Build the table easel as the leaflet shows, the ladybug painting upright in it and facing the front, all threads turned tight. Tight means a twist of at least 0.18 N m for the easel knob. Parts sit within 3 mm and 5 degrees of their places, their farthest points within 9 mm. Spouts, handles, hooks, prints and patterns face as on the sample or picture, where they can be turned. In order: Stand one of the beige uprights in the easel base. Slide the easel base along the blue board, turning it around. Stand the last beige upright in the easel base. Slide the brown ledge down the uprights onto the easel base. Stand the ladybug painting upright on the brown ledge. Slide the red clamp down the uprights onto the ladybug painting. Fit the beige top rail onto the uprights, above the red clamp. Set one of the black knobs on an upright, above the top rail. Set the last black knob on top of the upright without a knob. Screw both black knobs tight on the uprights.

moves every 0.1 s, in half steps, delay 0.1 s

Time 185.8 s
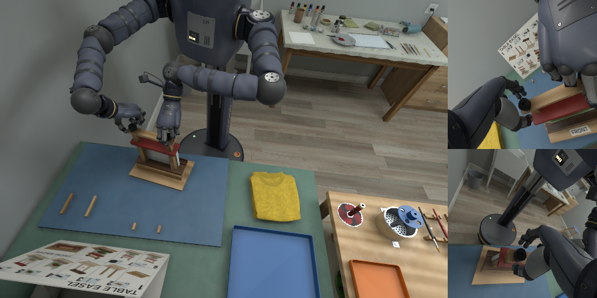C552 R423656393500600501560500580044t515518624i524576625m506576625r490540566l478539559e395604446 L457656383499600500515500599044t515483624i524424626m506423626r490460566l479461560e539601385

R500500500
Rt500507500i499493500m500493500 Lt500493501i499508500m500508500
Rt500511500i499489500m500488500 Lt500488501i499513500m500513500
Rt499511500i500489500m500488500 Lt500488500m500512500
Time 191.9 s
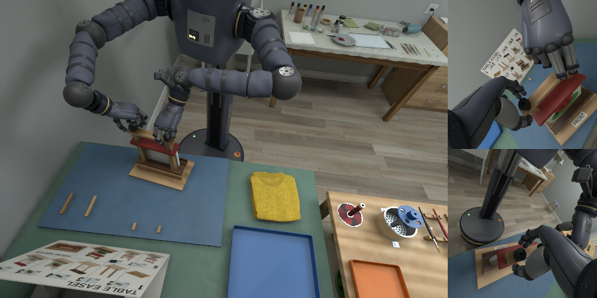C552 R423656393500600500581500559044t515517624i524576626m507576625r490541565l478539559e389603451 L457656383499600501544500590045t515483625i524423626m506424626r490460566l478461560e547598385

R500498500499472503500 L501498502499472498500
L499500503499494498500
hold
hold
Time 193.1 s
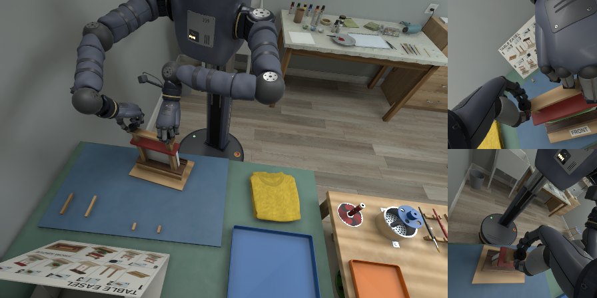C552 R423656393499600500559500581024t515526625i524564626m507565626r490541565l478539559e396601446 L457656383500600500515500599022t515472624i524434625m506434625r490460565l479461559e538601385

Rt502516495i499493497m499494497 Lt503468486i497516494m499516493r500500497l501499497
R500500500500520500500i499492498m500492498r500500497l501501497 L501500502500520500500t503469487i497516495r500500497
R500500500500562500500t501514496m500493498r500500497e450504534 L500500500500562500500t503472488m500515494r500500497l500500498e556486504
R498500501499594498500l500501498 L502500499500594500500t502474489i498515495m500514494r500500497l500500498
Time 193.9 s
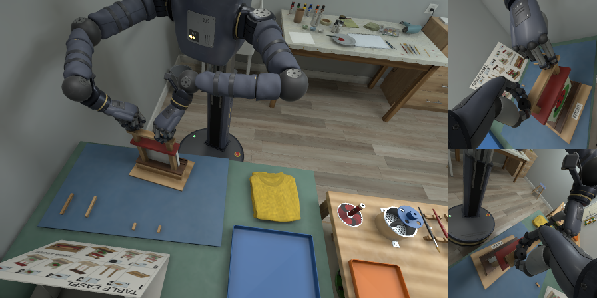C552 R423656393499600501599501516021t514528624i524563626m507565625r490541559l479540553e378603460 L457657383501600500580499560020t516470624i524435625m505435625r490460558l479460552e556597387

R500500500497576499500t503513497i499494498m499494498r500501498 L501498497501576502500t501480493i498511497m501510496r499499499l500499499
R500500500499574498500t503512497i499495498l500501499e463482549 L501498497500574500500
R500500500500572500500t503511497r500501499e470462541 L501500497500572500500t500480493r500499499
R501500502500570500500r500501499 L500498500501572502500e479518495
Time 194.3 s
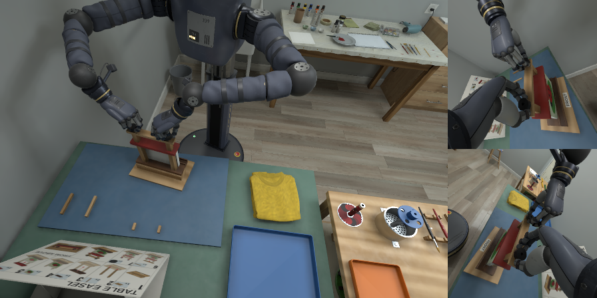C552 R423656393500600500592500460022t514528624i524563626m506565625r490542556l478541551e369601472 L457657383501600500600499507021t516471624i523435625m506435625r490459557l478458551e559593387

R501500502500568500500t502511497 L501498502501570502500t500481494i499510497m500509497r500498499
R498500501500568500500t502513497i499493499 L500498500498568501500
R501500502500568500500e494480510 L498500501498570501500
R501500502500570500500i499493498e497512504 L500500500500572500500e446514493
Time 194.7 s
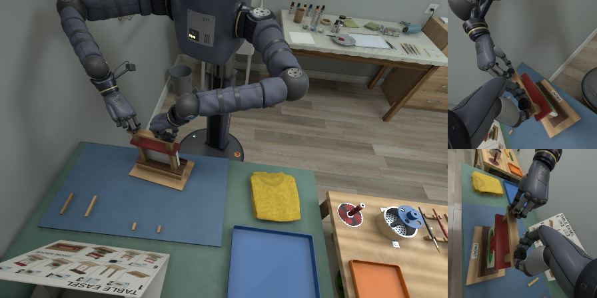C552 R423656393499600500561501420022t515528624i524564625m506565625r490543556l478542551e365593477 L457656383500600500590500457021t515471624i524435625m506434625r490457556l478458551e554598386

R500502500500572500500 L500500500500572500500
R499500498500580500500 L500500500497578499500
R500500500500594500500e522566470 L500500500499592498500e409504499
R502500499498606501500t502515496i499493498m500493497 L500500500500604500500
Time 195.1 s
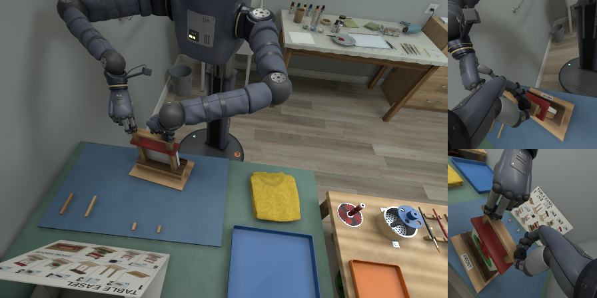C552 R423656393500600501512501401022t515528624i524563625m506565625r490543556l478542551e366595476 L457657383500600500555500416021t515471624i524435625m506434625r490457556l478458551e541601385

R499500498498610501500 L498500501500608500500e395494511
R499500498498588501500 L500498500499590498500t500480493i498510497m500510496
R502500499500548500500 L502498499499548498500
Rt502513497i499494499m500494498
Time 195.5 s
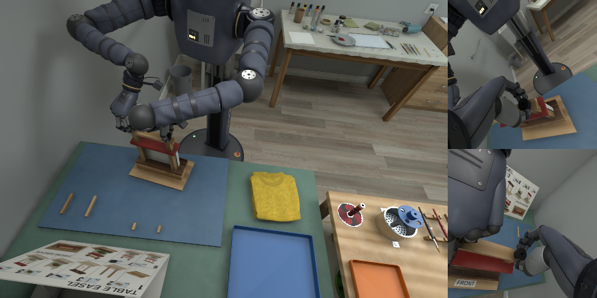C552 R423656393500600499439499421021t514528624i524563625m506565625r490543556l478542551e375605464 L457657383500600501481501402021t515471624i524435625m507434625r490457556l478458551e520601387

Rt502511498i499495499 L501498502
Rm500495498 Lt501479493i498511497m499511496
Rt502510497
Rt502509498i499496499
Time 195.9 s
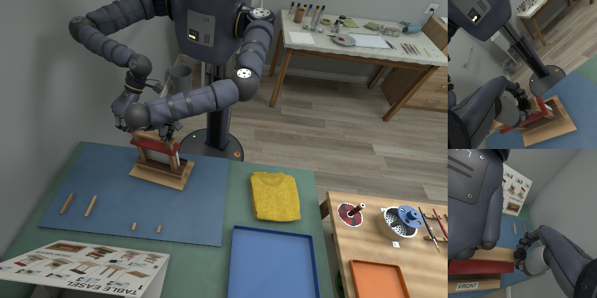C552 R424656393500600500437500422022t515528625i524563626m507565625r490543556l478542551e376605463 L457657383500600501479501402021t515471624i524435625m506434625r490457556l478458551e519601387

R501500502t502508498m499496499 L501498502
Rt502509498r500500501
hold
Rm500495498
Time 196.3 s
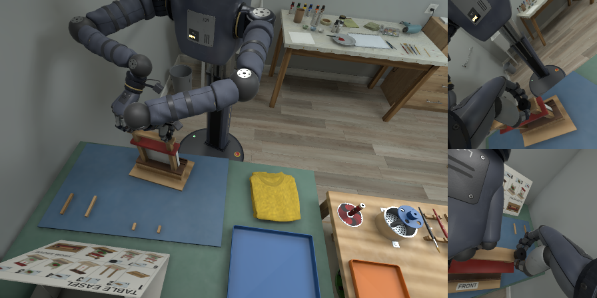C552 R424656393500600500437500422022t515527625i524563626m506565625r490543556l478542551e376605463 L457656383500600500480500402021t515471624i524435625m506435625r490457556l478458551e520601387

hold
Rt502507499i499496499m500496499 Lt501484495i499508497m500508497
Rt501503500i500499500m500499500 L501496502t500494499i500503499m500503499
R500498500t500499500i500501500m500501500 Lt500501500i500499500m500499500
Rt500498500i500502500m500502500 Lt500502500i500498500m500498500
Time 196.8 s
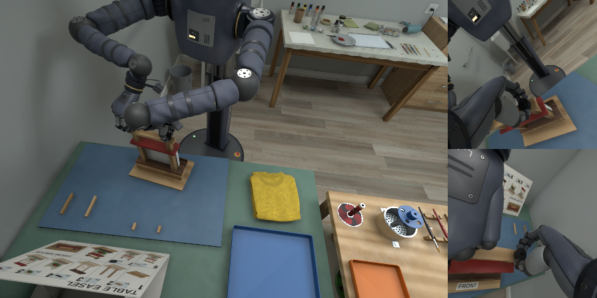C552 R424656393500600500437500422023t515527625i524563626m506565625r490543557l478542551e376605463 L457656383500600500480500402022t515471624i524435625m506434625r490457556l478458551e520601387

R500498500500496500500t500497500i500503500m500503500 L500498500498496501500t500503500i499497500m500497500
R500500500500460500500t500496500i500504500m500504500 L500500500498460501500t500503500i500496500m500496500e536498492
R501500502500418500500t500491500i500512500m500510500r500498503l500500502e456484553 L500500500500420500500t500509500i500491500m500491500r500501502l500501501
R499500503500398500500t500493500m500508500r500497504l501498505 L503500501502400499500r500502506l500502505
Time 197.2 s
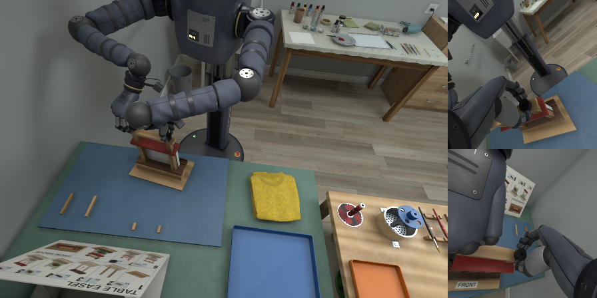C552 R424656393500600500447500415029t515524625i524567626m506569626r490543557l478542551e374605466 L457656383500600499491499400028t515475624i523432625m506431625r490457556l478458551e523600386

R499498503500396500500i500507500r500497505l501497504 L501498502501398502500r500501504l500501504
R498500501500406500500r500499506l501498505e470462541 L503500501501406502500r500501503l500501503e593498500
R500498500499418498500r500501504l500500503e484440520 L503500501501418502500m501500500r500502504l501502503
R499498498499426498500r500501503l500500503 L500500500501426502500
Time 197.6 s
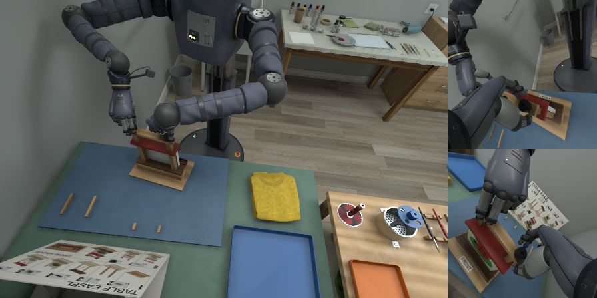C552 R424657394499600501516501401045t514517625i524577626m506577626r490539562l479539556e366600477 L457656383500600500558500419044t515482624i524424625m506423625r490459561l478460555e542601385

R497498499499430498500e500478500 L500500500501430502500l501501503e556480506
R497498499499432498500r500500501 L500498500500432500500r500500502
R497498499499432498500e508512485 L501500502500432500500e539458504
R500502500500430500500 L501502502500432500500r500499501l500499501
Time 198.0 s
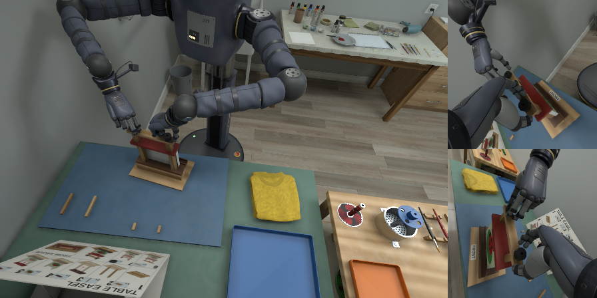C552 R423656393499600500564501423045t514517625i524577626m506577626r490540565l479539559e365594477 L457656383500600500591500459044t515483624i524424625m507424625r490461565l479462558e554597386

R502500499500430500500 L500500500500432500500r500499501
R500500500500432500500 L501500502500432500500e514476504
R500500500500430500500 L499500503500432500500e510512501
R500500500500426500500 L499500503501428502500
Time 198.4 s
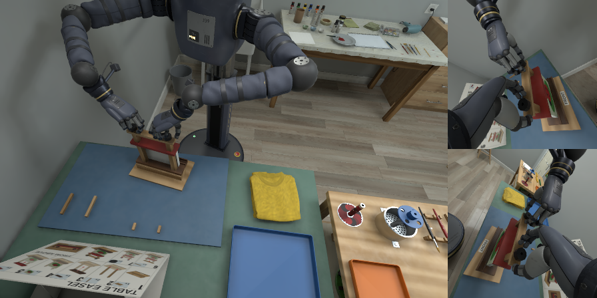C552 R423656393500600500593501463045t514517625i524577626m506577626r490540566l479539559e369600471 L457656383501600500600499508044t515483624i524424625m507424625r490460566l479461559e559589387

R502500499500424500500e547506443 L499500498501422502500e490550499
R500500500500414500500 L499498498500414500500
R500500500500402500500 L499500498500402500500
R500502500501394502500e588492423 L497500499500394500500
